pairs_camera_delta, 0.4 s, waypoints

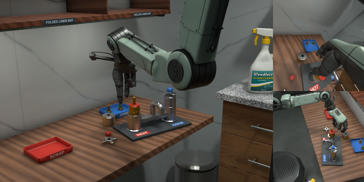R -55 17 1268, 1 96 29, 13 -29 95, 52, tips 19 21 149, 31 92 150, 8 92 150, -13 48 79. Camera 517, -1 -96 -29

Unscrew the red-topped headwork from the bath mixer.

position x=+27 y=-19 z=-27 rotation rx=-0.1 ry=+27.4 rz=+8.2 grip=+1 thumb thumb_x=+1 thumb_y=+1 thumb_z=+0 index index_x=+0 index_y=+0 index_z=+0 middle middle_x=+0 middle_y=+0 middle_z=+0 ring ring_x=+0 ring_y=+0 ring_z=+0
